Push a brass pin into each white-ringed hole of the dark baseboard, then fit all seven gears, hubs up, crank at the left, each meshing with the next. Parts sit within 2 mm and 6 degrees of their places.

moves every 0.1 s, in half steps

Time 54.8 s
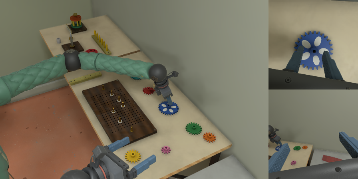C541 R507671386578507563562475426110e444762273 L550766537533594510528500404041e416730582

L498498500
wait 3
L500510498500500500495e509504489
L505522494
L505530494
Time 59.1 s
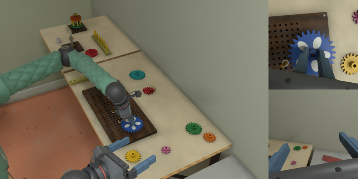C541 R507671386578507563562475426110e444762273 L502759492535594507516501401020e408729588

L496506500
hold
hold
L498502500
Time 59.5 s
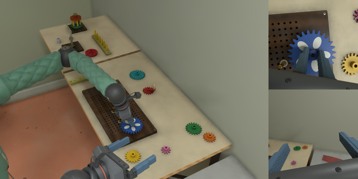C541 R507671386578507563562475426110e444762273 L501760492535594506516500401020e408730588

L498508500
L498512500
L498514500
L498520502
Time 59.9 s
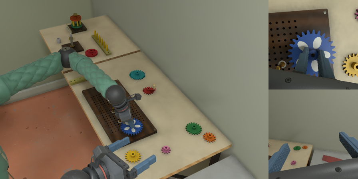C541 R507671386578507563562475426110e444762273 L502763491535594506516500401020e408731588

L498526502
L498528502
L498524500
L496512500
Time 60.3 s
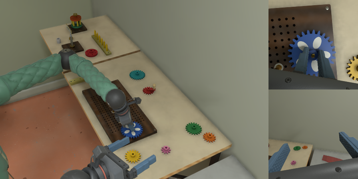C541 R507671386578507563562475426110e444762273 L502769491535594506516500401020e408734588

hold
L498500502500502500500
hold
hold
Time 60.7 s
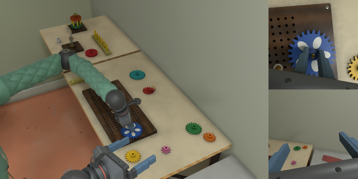C541 R507671386578507563562475426110e444762273 L501769491535594506515500401020e407734588

L498498502
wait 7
L498496502500500500510
L498498502500500500509
hold
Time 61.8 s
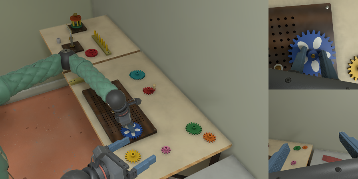C541 R507671386578507563562475426110e444762273 L502769491535594506515500401029e407734588

hold
hold
L498482500
L498462500500500500513
L498450478500502500500
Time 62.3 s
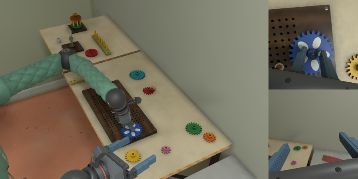C541 R507671386578507563562475426110e444762273 L502766491535594506515500401029e408733588

L501454442500508502500
L504476410500514502500
L508496396500516502500
L506512390500516502500
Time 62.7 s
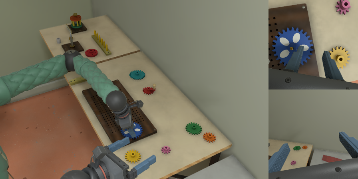C541 R507671385578507563562476426110e444762273 L503761476534594503507501400042e418731579

L504516392500516502500e565510427
L502516412500514502500e551506439
L501516438
L500512466498504500500
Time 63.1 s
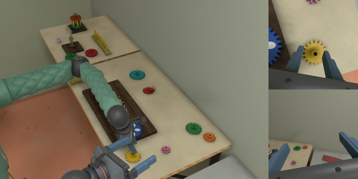C541 R507671386578507563562476426110e445762273 L504765457532595500498501400042e428732568

hold
L498498500
hold
L496496500500500500494
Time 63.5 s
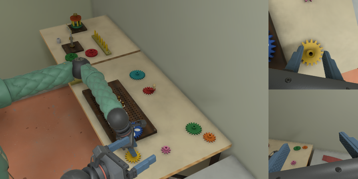C541 R507671386578507563562475426110e445762273 L504766455533595499497500400042e429732566

L496504502
L494518503
L491528505
L494528503
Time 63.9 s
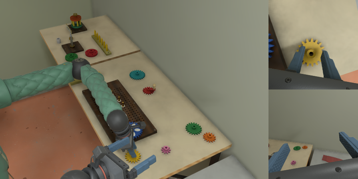C541 R507671386578507563562475426110e445762273 L503769455532595499497500400036e428734567

L496524504
L496522502
L496512502
hold
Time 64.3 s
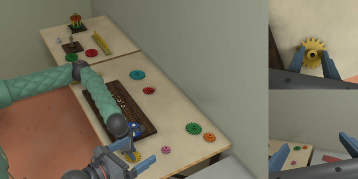C541 R507671386578507563562475426110e445762273 L503774456532595499497500400036e428737567

L498498502
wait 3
L498496502500500500464
hold
hold
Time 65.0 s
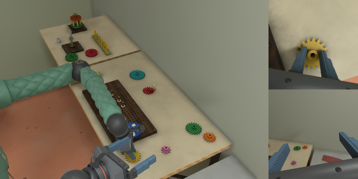C541 R507671386578507563562475426110e445762273 L503774456532595499497500400020e428737567

hold
L498492500
L498470500
L495444506500498500500
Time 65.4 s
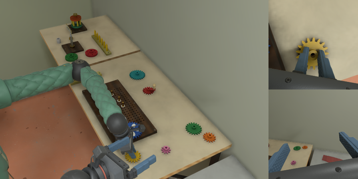C541 R507671386578507563562475426110e445762273 L503772456532595500497500400020e428736567

L489420527500496500500
L480416552500494500500
L473436583500492500500
L466464603500492500500
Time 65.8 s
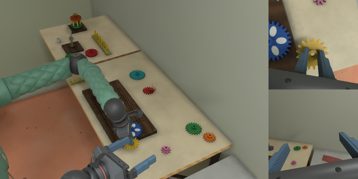C541 R507671386578507563562475426110e445762273 L500757465533595501501500400020e423729574

L461486614500492500500
L461490616500492500500e421500574
L461492612500492500500e420500569
L461492610500492500500e416500567
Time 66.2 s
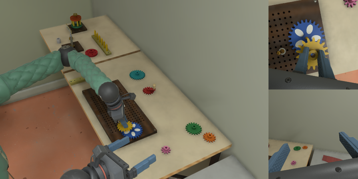C541 R507671386578507563562475426110e444762273 L493755488533594502507500400020e406728590

L462504606500492500500e419508557
L470510591500494500500e431510545
L479524558e455518527
L491526525e483518508
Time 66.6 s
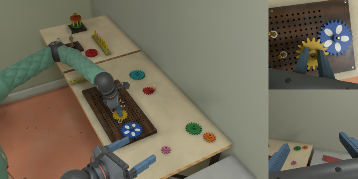C541 R507671386578507563562475426110e444762272 L487758506533594503511500401020e391730601

L497518506e500514498
L498504502e504502496
Le504504496
hold
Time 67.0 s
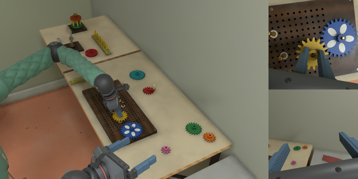C541 R508671386578507563562476426110e444762273 L487760507532594504511500401020e390731601

hold
hold
hold
L500498500
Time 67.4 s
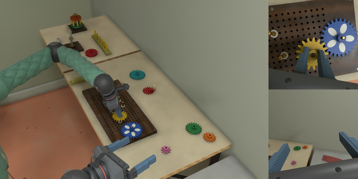C541 R507671386578507563562475426110e444762272 L486760507532595504511500401020e390731601

hold
hold
hold
L498502500500498500500
L498506500
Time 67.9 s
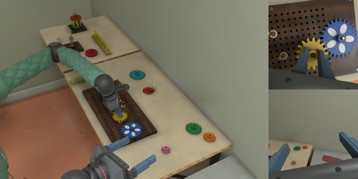C541 R507671386578507563562475426110e444762272 L487761507532595504512500401020e390731601

L498512500
L496514500
L496522502
L498530502
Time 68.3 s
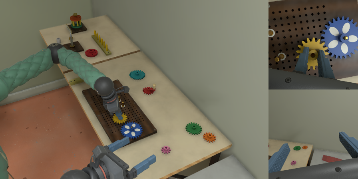C541 R507671386578507563562475426110e444762272 L487765507532595504512500401020e390733601

L498528500
L498522500
L498512500
hold
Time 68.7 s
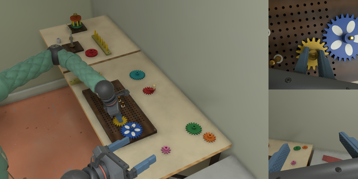C541 R507671386578507563562475426110e444762272 L487769507532595504512500401020e390735601

hold
hold
L498500502500500500510
L498500502500500500509
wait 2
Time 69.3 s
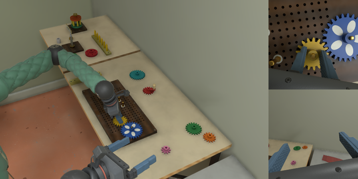C541 R507671386578507563562475426110e444762272 L487770507532595504512501401029e390735601

L498482502
L498456502
L502442522500498500513
L511450564500494500500e476476517
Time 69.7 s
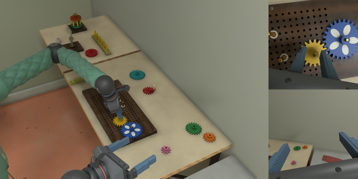C541 R507671386578507563562476426110e444762272 L487762510532595505513501401040e390732601

L517470599500490500500e459484524
L521486617500486500500e455494525
L523500621500484500500e457500521
L523506619500482498500e462506518
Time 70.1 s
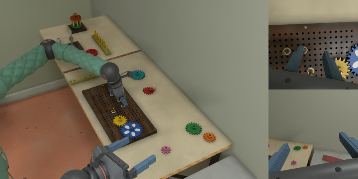C541 R507671386578507563562475426110e445762273 L492760533531595508523501403042e380730607

L525500620500482498500e464502516
L521504621500482498500e468504513
L523504621500484498500e473500511
L523506621500484498500
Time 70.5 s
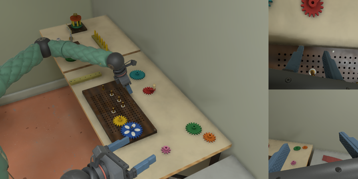C541 R507671386578507563562475426110e444762272 L497761557531594511534500406042e371729610

L523504619500484498500
L523502621500482498500
L523504621502482498500
L523504617502482500500
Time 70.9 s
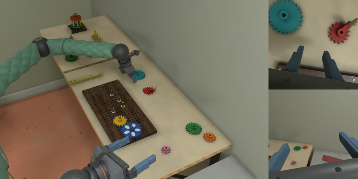C541 R507671386578507563562475426110e444762273 L503763582530594515546500411042e367730612

L523504619502484500500
L521504615500486498500
L518506605500488498500e513500495
L513508578
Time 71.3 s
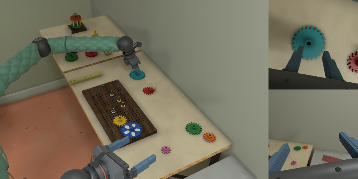C541 R507671386578507563562475426110e444762273 L507765605528594517554500416042e367730612

L507506543
L502504518
hold
hold
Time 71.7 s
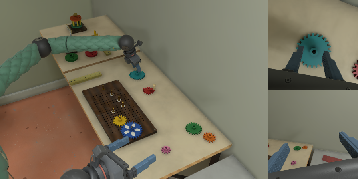C541 R507671386578507563562475426110e444762272 L508766609528594518554500416042e367730612

hold
hold
hold
L498496498
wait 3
L502508498500500500494
L506522497
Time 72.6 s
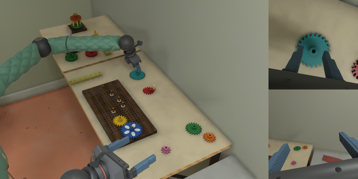C541 R507671386578507563562475426110e444762272 L508766608529594518554500416042e367730612

L506530497
L502528496
L498524498
L498518498
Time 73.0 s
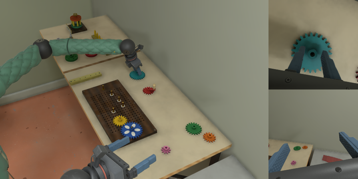C541 R507671386578507563562475426110e444762272 L509773608528594518554500416036e368733611

hold
hold
hold
L498498500500500500464
hold
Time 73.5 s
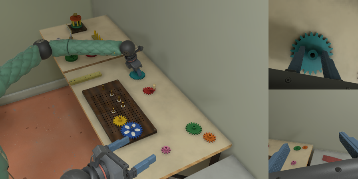C541 R507671386578507563562475426110e444762272 L509774608528594518554500416036e368733611

hold
hold
L498492498
L498472498
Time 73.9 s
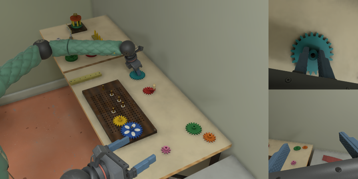C541 R507671386578507563562475426110e444762272 L509774608528594518554500416020e368733611

L496446496
L488422479
L481414454500504500500
L470434424502506500500
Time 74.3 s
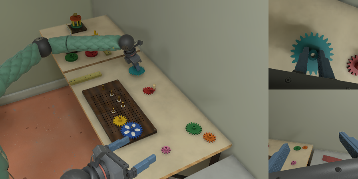C541 R507671386578507563562475426110e444762272 L508761603529594518553500415020e368729612

L463462403500506500500e498486502
L456486392500506500500
L454492390498506500500
L454494388498506502500
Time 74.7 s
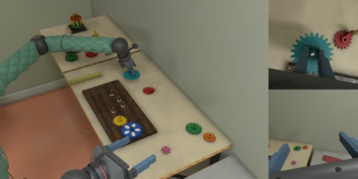C541 R507671386578507563562475426110e444762273 L500756583530594517549500413020e365727613

L456496388498506502500
L456496386500506502500
L456496386500506500500
L456494388498506500500
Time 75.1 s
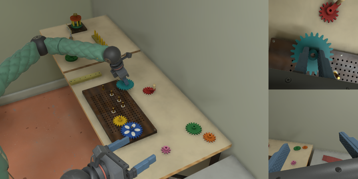C541 R507671386578507563562475426110e444762273 L491755560530594516546500411020e366728612

L456494390498506502500e529500489
L456494390500508502500e534498488
L458494393500508500500e542500483
L459506397e542508483
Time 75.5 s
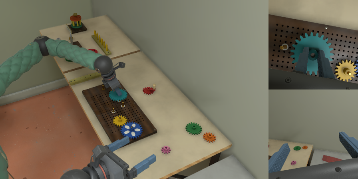C541 R507671386578507563562475426110e444762272 L482754537531594514541500409020e371727610

L464516411
L476522441498502502500
L487528474
L494518495
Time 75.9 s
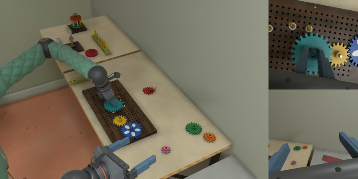C541 R507671386578507563562476426110e444762273 L477759524530594513540500408020e376729608

hold
hold
hold
hold
hold
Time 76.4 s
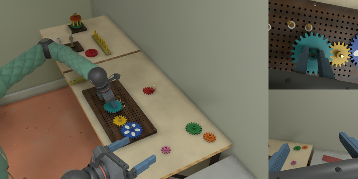C541 R507671386578507563562475426110e444762272 L477760524530594513540500408020e376730608

L498498504
hold
L498498504
hold
hold
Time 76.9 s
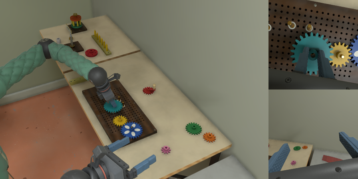C541 R507671386578507563562475426110e444762272 L477760525530594513540500408020e376730608

L498502500
L498506500500502498500
L498512502
L498514502
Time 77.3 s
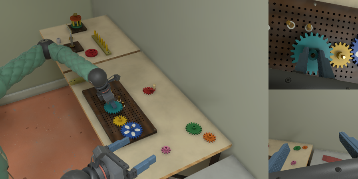C541 R507671386578507563562475426110e444762273 L477762525531594513539500408020e375731608

L498520502500500500500
L498526500
L498528502
L496524502
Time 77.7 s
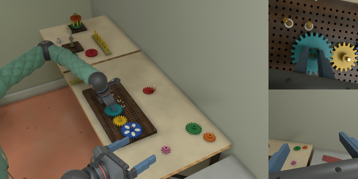C541 R507671386578507563562475426110e444762273 L477768525531594513539500408020e375733608

L496514502
hold
hold
L498498500500500500510
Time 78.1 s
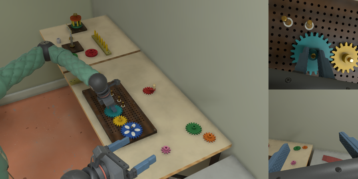C541 R507671386578507563562475426110e444762272 L477769525531594513539500408020e375734608

L498498500500500500509
hold
hold
L498492502
L498474502
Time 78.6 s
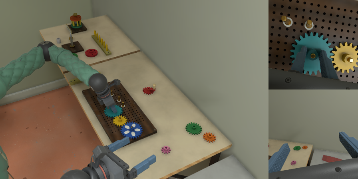C541 R507671386578507563562475426110e444762273 L477769524531594513539500408029e375734608

L502452496500500500513
L527446475500504500500e549478479
L554454448500508500500e578482465
L576476430500512500500e601494447
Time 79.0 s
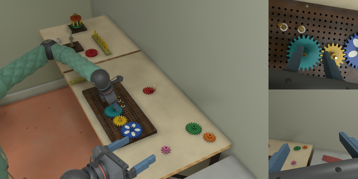C541 R507671386578507562562475426110e444762272 L483760520531594512537500407042e383730605

L583494423500514500500e603504439
L583504423500516498500e595508438
L581506421500516498500e592510436
L581504421500516498500e590506432
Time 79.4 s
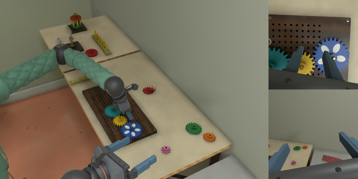C541 R508671386578507563562476426110e444762273 L500760504532594509527500404042e402730593

L583504421500516498500
L583504423498516498500
L583506423498516498500
L581506425500516498500
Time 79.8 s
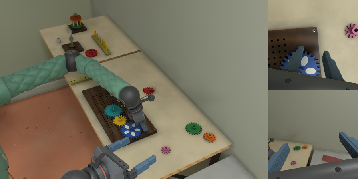C541 R508671386578507563562476426110e444762273 L518762487533594505516500401042e419731579

L581504425500516498500
L581504425500514498500
L579506426500512498500
L561510442500508498500
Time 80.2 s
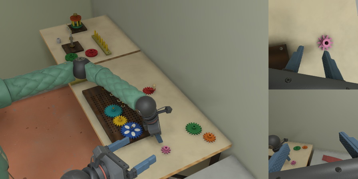C541 R507671386578507563562475426110e444762273 L535764471533594502506501400042e432731562

L540510464
L518506484498502498500
hold
hold
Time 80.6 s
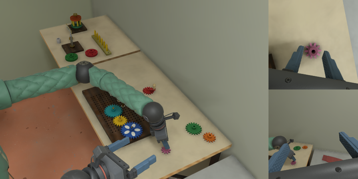C541 R507671386578507563562475426110e445762273 L541766466534594501504500400042e436732557

L498496502
L500500500500500500494
L500510498
L502522496
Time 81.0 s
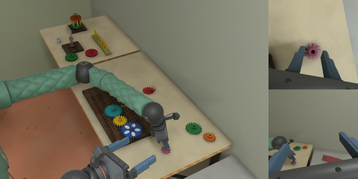C541 R507671386578507563562475426110e445762273 L541767466534594501503500400036e436732556

L502528496
L500526498
L498522500
L496518502
